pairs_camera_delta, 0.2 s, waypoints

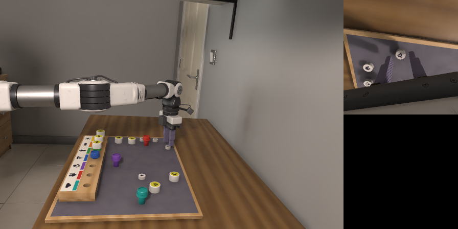R -14 112 1088, -7 96 28, 49 28 -82, 35. Base. Camera 459, 9 -96 -28

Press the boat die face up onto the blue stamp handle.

position x=-1 y=+16 z=+5 rotation rx=+0.1 ry=+0.0 rz=-0.1 | base forward=+0 left=+0 turn_left=+0.0
